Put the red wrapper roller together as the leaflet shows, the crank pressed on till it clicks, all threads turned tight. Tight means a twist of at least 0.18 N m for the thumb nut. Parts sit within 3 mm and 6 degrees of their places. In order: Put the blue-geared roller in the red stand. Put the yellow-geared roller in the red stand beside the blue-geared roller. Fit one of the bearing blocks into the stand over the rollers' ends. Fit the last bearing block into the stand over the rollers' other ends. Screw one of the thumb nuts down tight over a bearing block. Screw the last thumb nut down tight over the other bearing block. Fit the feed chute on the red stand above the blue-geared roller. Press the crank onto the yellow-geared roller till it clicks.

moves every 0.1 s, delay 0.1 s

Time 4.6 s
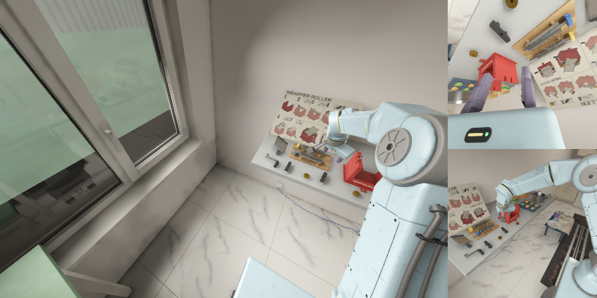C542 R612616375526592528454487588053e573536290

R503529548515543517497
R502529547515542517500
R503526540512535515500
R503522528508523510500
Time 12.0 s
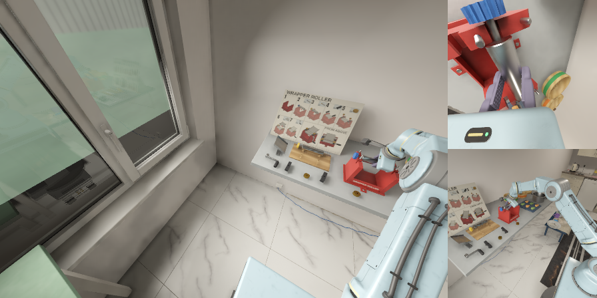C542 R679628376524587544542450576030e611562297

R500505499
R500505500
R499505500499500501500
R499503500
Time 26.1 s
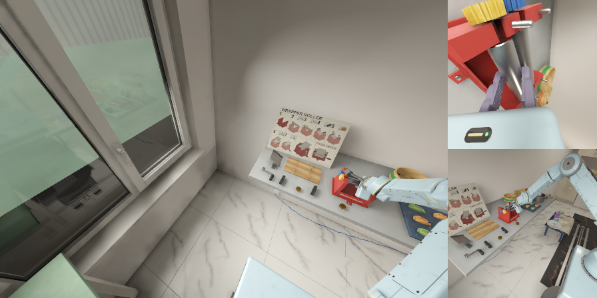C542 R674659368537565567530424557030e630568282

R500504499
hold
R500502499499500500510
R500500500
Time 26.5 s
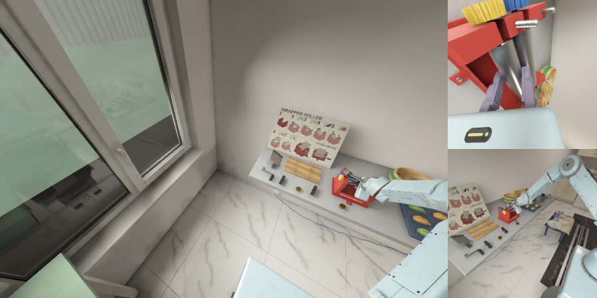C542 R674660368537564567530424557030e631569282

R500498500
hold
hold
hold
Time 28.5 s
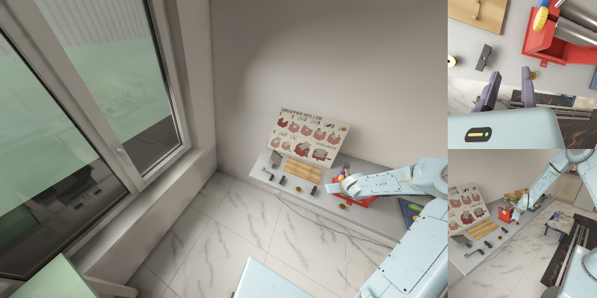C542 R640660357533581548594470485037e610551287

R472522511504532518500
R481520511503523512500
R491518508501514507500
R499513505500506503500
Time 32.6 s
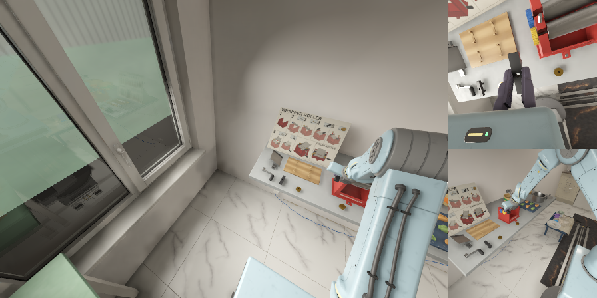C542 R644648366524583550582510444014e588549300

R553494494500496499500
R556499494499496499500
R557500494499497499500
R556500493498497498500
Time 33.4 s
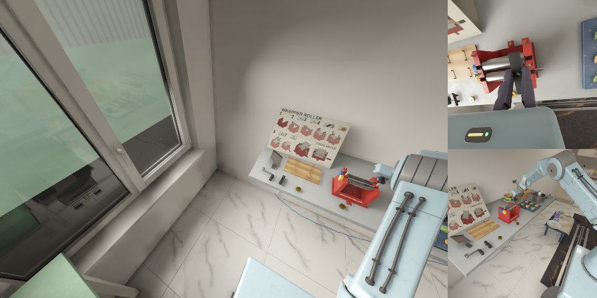C542 R690645361521585548587505452014e613568301

R503509499495499498500
R500507500496500499500
R499505500
hold
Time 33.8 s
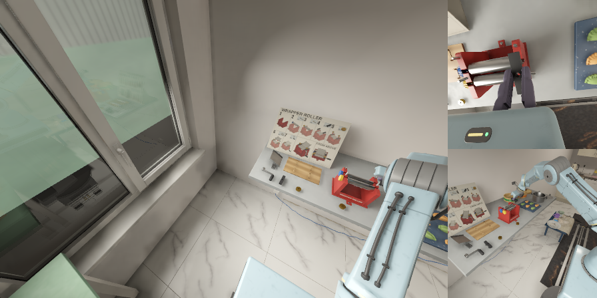C542 R693649361523588542588500452014e614573304

hold
hold
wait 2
R500502500
R499504500500501501500
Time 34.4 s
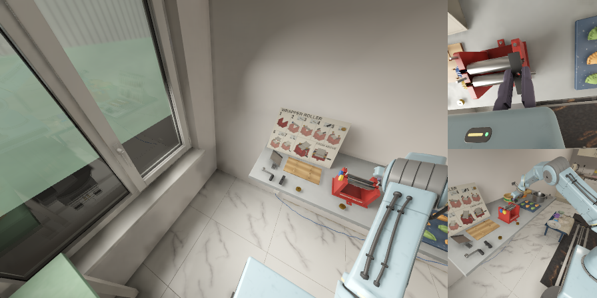C542 R692650361523588541588500452014e614573304

R499505500
R499505500
R500505500
R500506500
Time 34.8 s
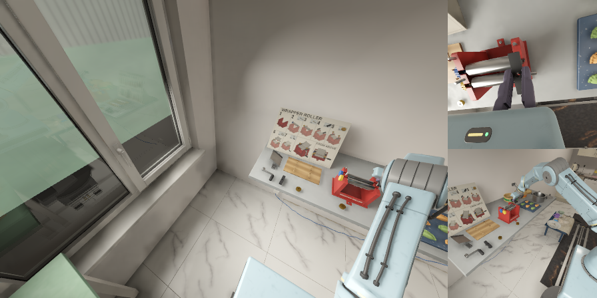C542 R692651361523588541587500451014e614574305

R500505500
R500505500
R500505500
R500506500
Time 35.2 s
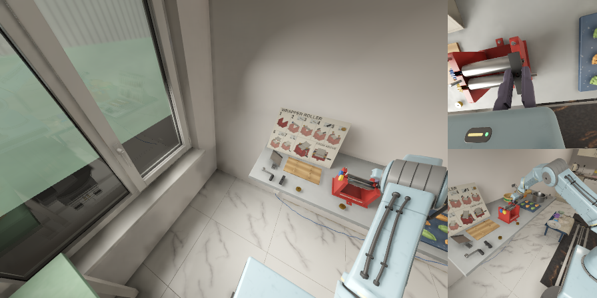C542 R692654361523588541587500451014e615575305

R500505500
R500505500
R500505500
R500505500
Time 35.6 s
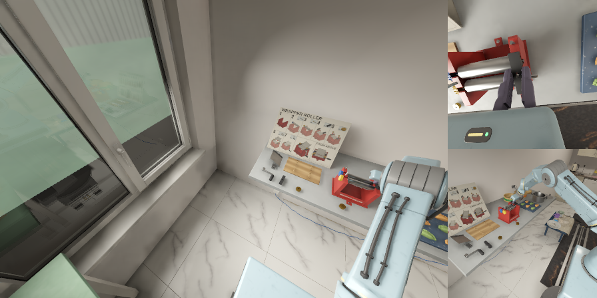C542 R692656361522588541587500451014e615576305

R500504500
hold
R501502499499500501512
R502501498
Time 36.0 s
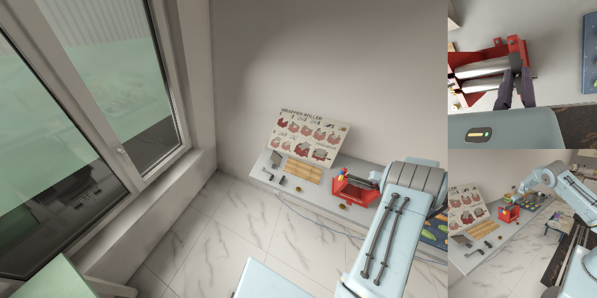C542 R692657361523588542587500451014e616577305

R503501497500500500500
R502499498
hold
hold
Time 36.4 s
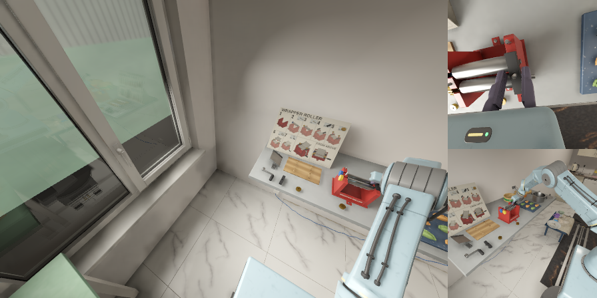C542 R693658360522588541588500452027e616577305

hold
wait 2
R498495498
R496488494
R488480488
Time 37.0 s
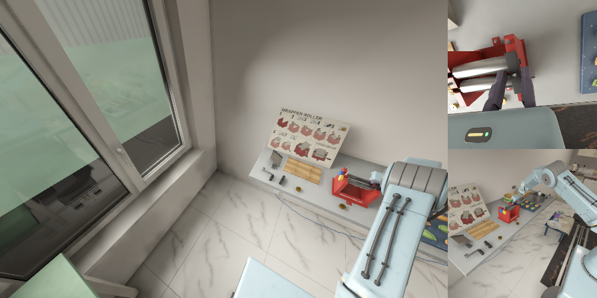C542 R692657359522588541587500452027e616576305

R479477484
R464484490500501500500
R452495498500502500503
R445505506
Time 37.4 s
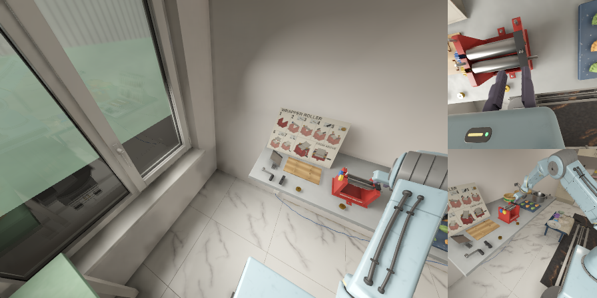C542 R683649354523588541587500451027e608563301

R444509511500501500503
R445512514500502500500
R444513516
R443513517500501500500
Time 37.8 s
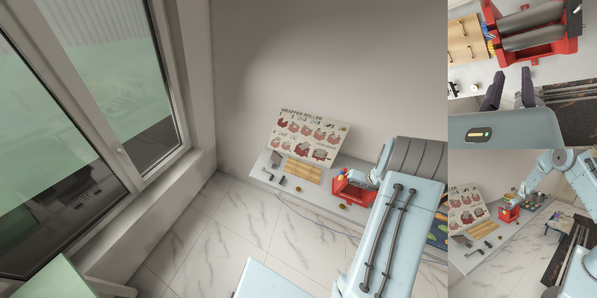C542 R659652358524588541586500449030e594555303

R443513518500501500500
R444513518500502500503
R443513517
R444513516500501500500
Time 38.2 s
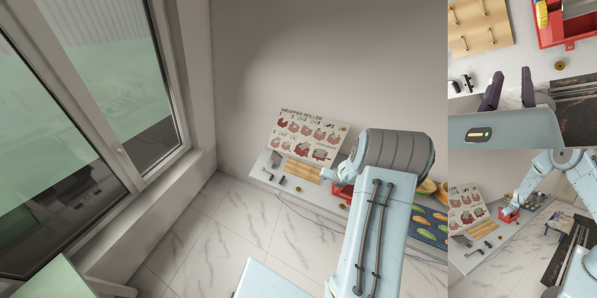C542 R634658365525588540585500447033e581552306

R444513517500502500500
R443514518
R443514518500501500500
R447514516500501500503
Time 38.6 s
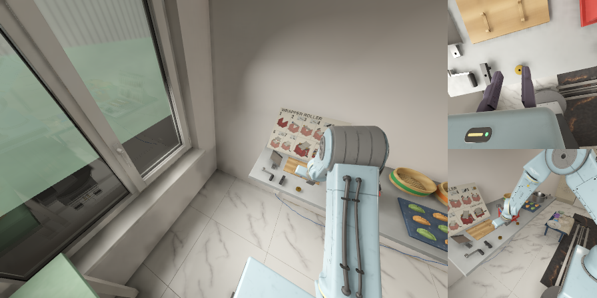C542 R609663372526588540584500445033e566554311

R452514516500501500500
R467514514
R483514511
R495512506
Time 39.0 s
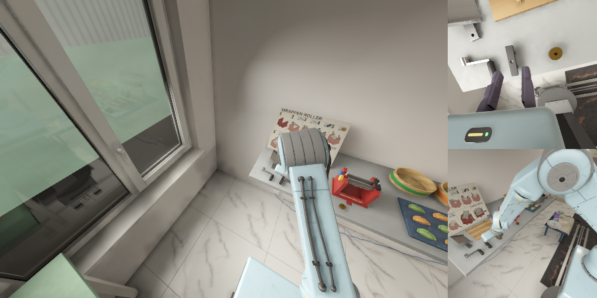C542 R589670379527588539583500444033e546561317

R500508504501500500500
hold
R502501501
hold
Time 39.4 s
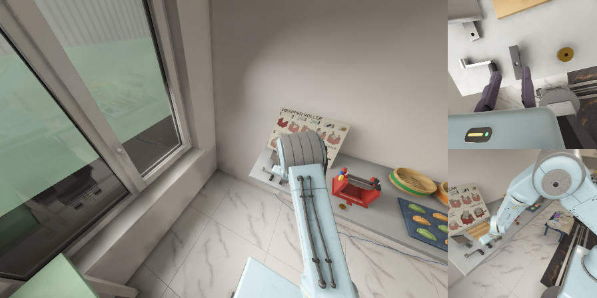C542 R587674380527588540583500444036e547564318

hold
hold
hold
R500505501500501500496
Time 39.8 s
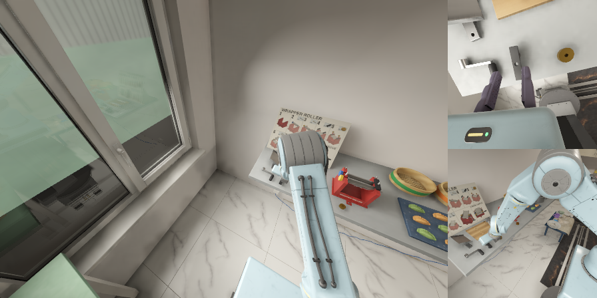C542 R587674381527588540583500444036e548564319

R501510502500501500492
R502516504
R503518506500500500496
R501515507
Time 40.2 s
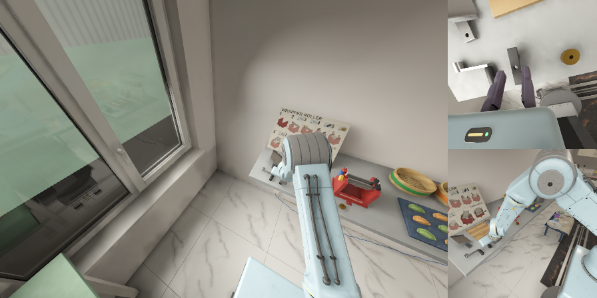C542 R588679382527588540582500443026e552566320

R499510506
R499505504
R499502502
R499500501
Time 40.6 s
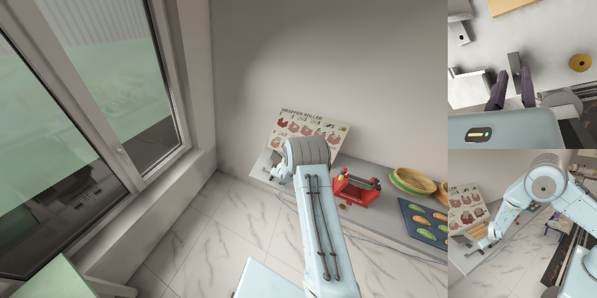C542 R588683384527588540582500443024e555570323

hold
hold
R501500500500500500475
R500500500
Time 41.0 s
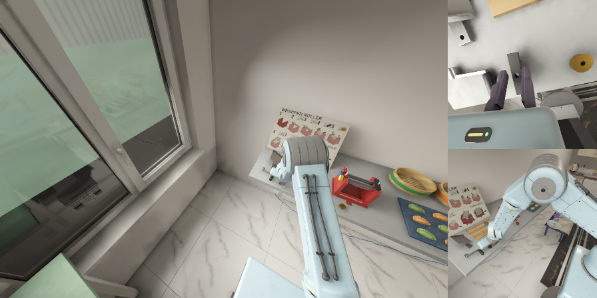C542 R588683384527588540582500443024e554570323

hold
hold
hold
hold
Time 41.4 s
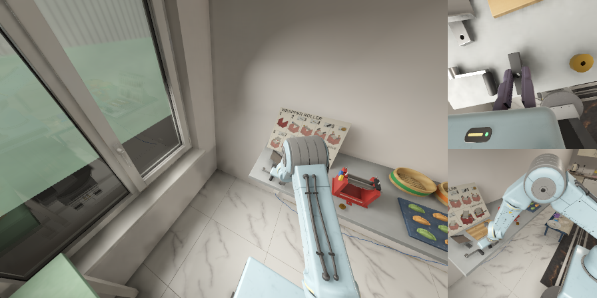C542 R588683384527588540582500443015e554570323

hold
hold
R500494500
R503486500
R516479498
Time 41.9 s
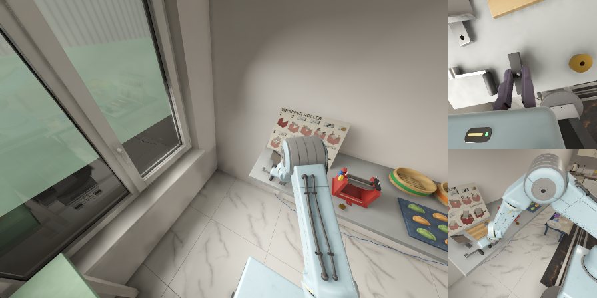C542 R588682384527588540582500443014e552570323

R533475496500499500500
R547474494500498500500
R553475493500498500500
R555476493500498500500
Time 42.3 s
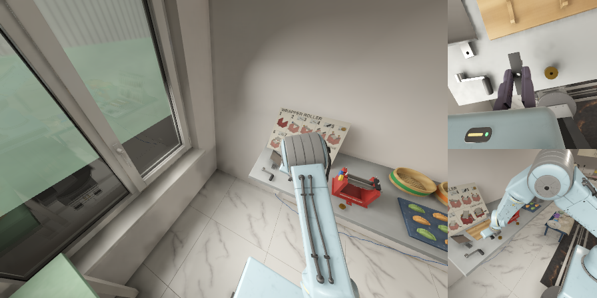C542 R601672383527588540583500445014e553566320

R557475493500498500500
R555475494500498500500
R557475494500498500500
R556475493500498500500
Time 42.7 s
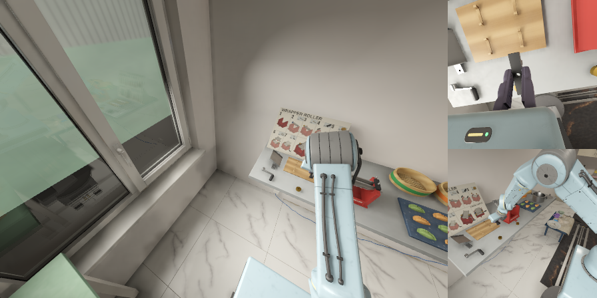C542 R625661380525588541585500448014e567563318

R557475493500498500500
R554477494500498500500
R550480494500498500500
R539487495500498500500
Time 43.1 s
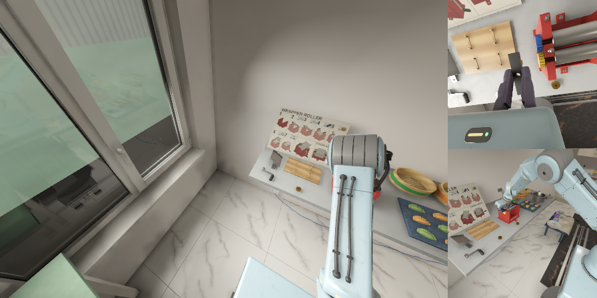C542 R650650378524588542587500450014e581564315

R526495497
R513504499
R504508500
R500507500
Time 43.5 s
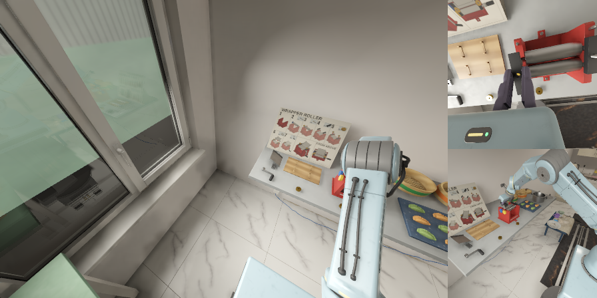C542 R663647376523588542588500452014e590567314

R499504500
R500502500
hold
R500501500
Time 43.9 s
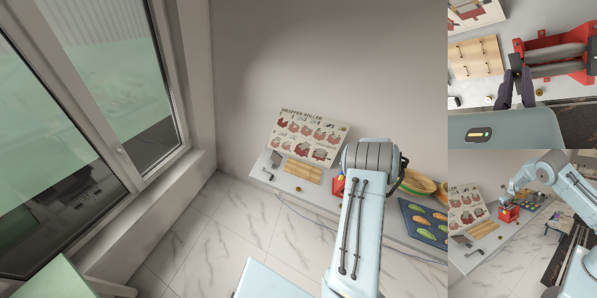C542 R663649376523588542588500452014e590568315

hold
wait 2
R500501500
R501503501
R501505501
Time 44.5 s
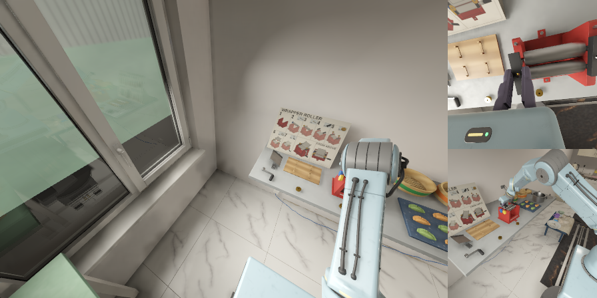C542 R663650376523588542588500452014e591568315

R501505500
R500505499
R500505500
R500505500
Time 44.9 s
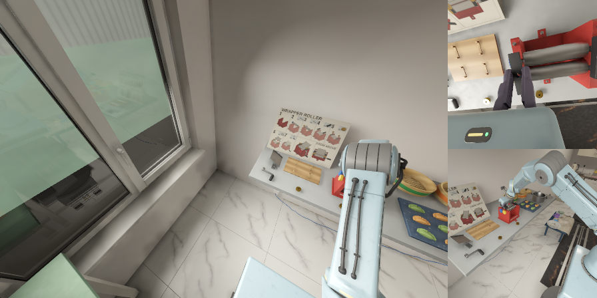C542 R663652377523588542588500452014e591569315

R500505500
R500505500
R500505500
R500506500
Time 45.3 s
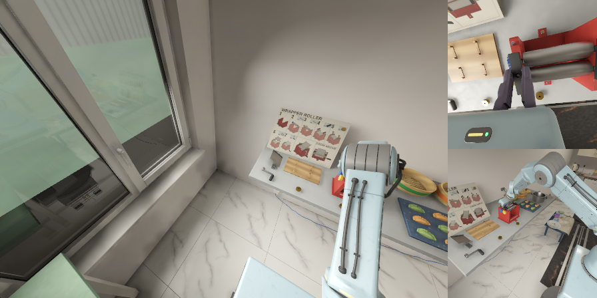C542 R663655377523588542588500452014e592570316

R500506500
R500505500
R500505500
R500504500
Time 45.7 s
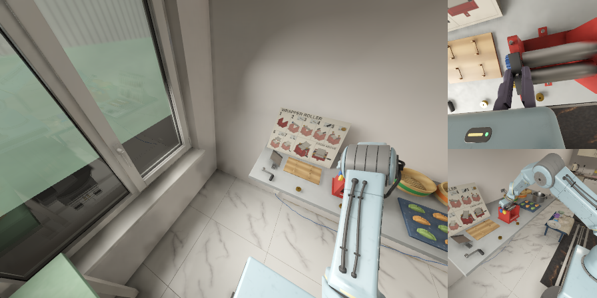C542 R663657377523588542588500452014e593571316

hold
R501501499500500500512
R502500498
R503500498
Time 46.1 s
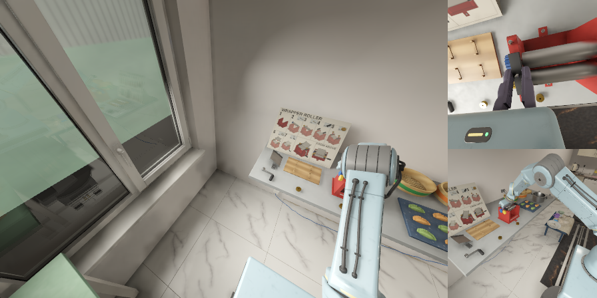C542 R663657377523588542588500452015e593571316

hold
hold
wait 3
R499495497
R497489494
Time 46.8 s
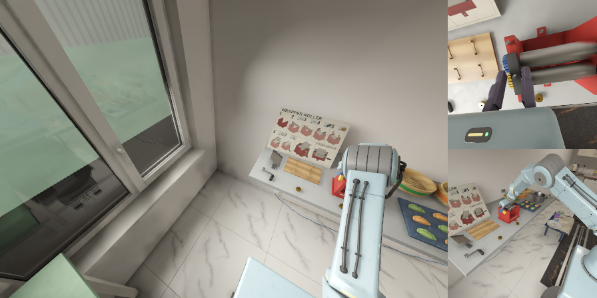C542 R664657376523588542588500452027e593572316

R494484490498497499500
R492482488496492497500
R492488486493483494500
R492496485490474491503
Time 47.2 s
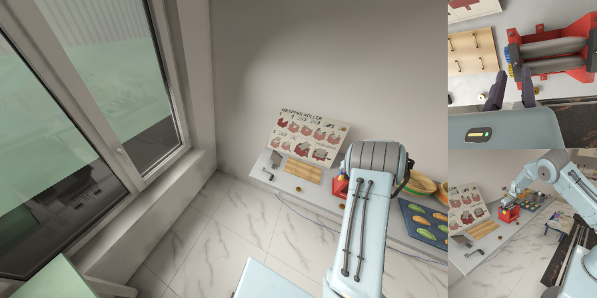C542 R662651372523588541590497457027e591565313

R492502485487468489500
R491505484486464489500
R491507484486461490500
R491509484486459490500e511493488
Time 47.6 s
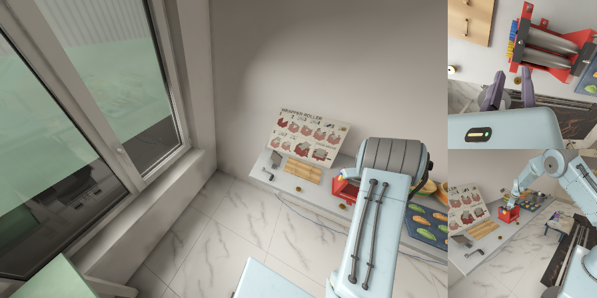C542 R659651366520591536598480496030e592560308

R491510485486459490500e511495489
R491510484486458491503e510497491
R491511485487456492500e510498492
R492511486488455493500
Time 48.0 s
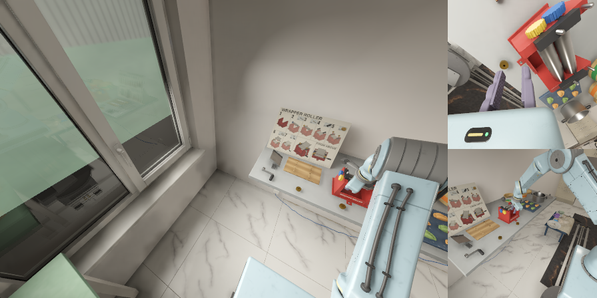C542 R654655358514596526570472566032e597557303

R493511486488456495500
R493512487488456496503
R493513488489455496500
R494513490490455498500
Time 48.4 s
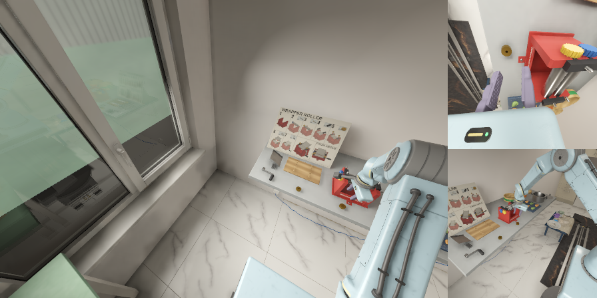C542 R651660352509598516509483598036e602557300

R496514492491454499500
R498516495492455500500
R498519498492457501500
R500520500494462501503
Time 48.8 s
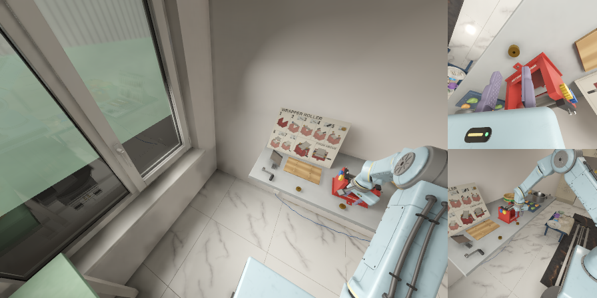C542 R649666348503600506442497582036e609561299

R500520500496472501500
R500517500498484501500
R500513500
R500509500500499500500
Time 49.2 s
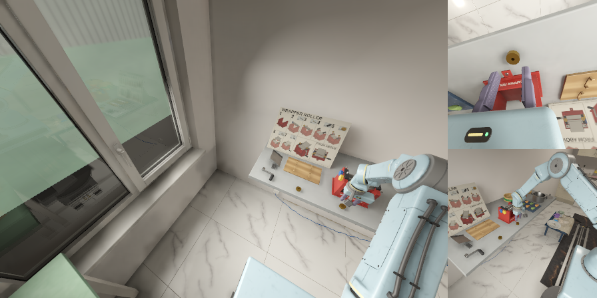C542 R649674348500600501414500552039e614567300

R500504500500500500500
R500502500
hold
hold
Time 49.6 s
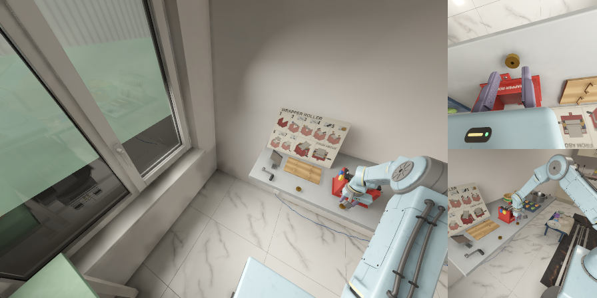C542 R649677348500600500413500549039e615569300

hold
R500505500
R500511500
R501516500
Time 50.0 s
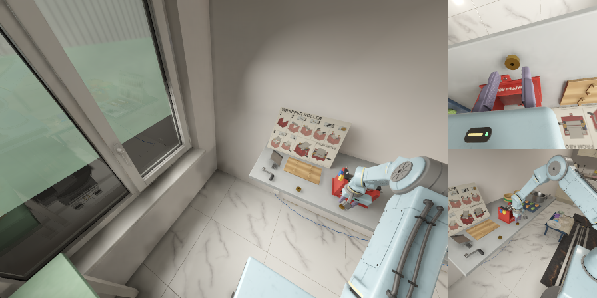C542 R649678348500600500413500549039e615570301

R501518500500500500495
R502515499
R503510498500500500495
R503505498
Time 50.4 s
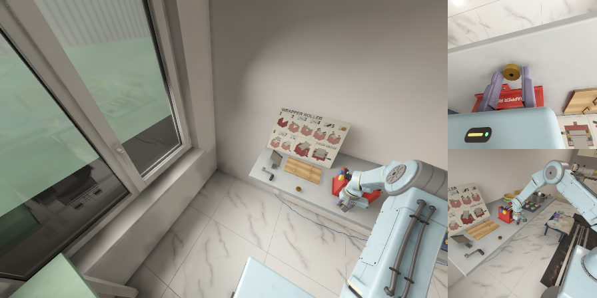C542 R650686348500600500413500549033e617575302

R501503499
hold
hold
R500500500500500500467
